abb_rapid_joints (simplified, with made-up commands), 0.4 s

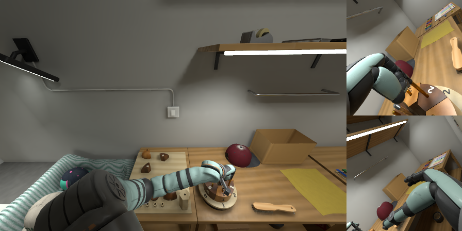R joints -33 25 9 127 120 -29 11, 319 -274 1075, 49 87 -2, 87 -49 6, 81, tips 13 -10 103, 18 89 104, 3 90 105. L joints 21 25 -27 102 27 -63 50, 523 132 972, 31 -15 -94, -93 17 -33, 0, tips 18 -37 68, 15 -38 104, 5 -36 63. Torso joints 380. Base. Head 46 28. Camera 63 65 1539, 60 64 -48, 72 -69 -1
T_ROB_R: MoveAbsJ [-32.8,24.7,9.1,126.7,119.8,-28.9,11.0], v10, fine, tool0;
T_ROB_R: g_MoveTo 80.6;
T_ROB_R: Set_thumb [12.6,-10.4,103.3];
T_ROB_R: Set_index [17.8,89.0,104.3];
T_ROB_R: Set_middle [3.4,89.7,105.3];
T_ROB_L: MoveAbsJ [21.0,25.2,-27.4,102.4,26.7,-62.8,49.9], v10, fine, tool0;
T_ROB_L: g_MoveTo 0.0;
T_ROB_L: Set_thumb [18.1,-36.5,67.6];
T_ROB_L: Set_index [15.1,-37.5,103.6];
T_ROB_L: Set_middle [5.4,-36.3,62.6];
Set_torso [379.8];
Set_base [0.0,0.0,0.0];
Set_head [46.4,28.0];

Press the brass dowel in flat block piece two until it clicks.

T_ROB_R: MoveAbsJ [-32.8,24.8,9.0,126.6,119.6,-28.8,11.2], v10, fine, tool0;
T_ROB_R: Set_thumb [12.6,-10.3,103.3];
T_ROB_L: MoveAbsJ [19.8,24.5,-28.7,98.3,23.2,-57.1,48.6], v80, fine, tool0;
T_ROB_L: g_MoveTo 0.5;
T_ROB_L: Set_thumb [18.1,-36.9,67.6];
T_ROB_L: Set_index [13.7,-42.8,105.2];
T_ROB_L: Set_middle [5.4,-36.2,62.5];
Set_base [-0.1,0.1,0.0];
Set_head [46.3,28.0];
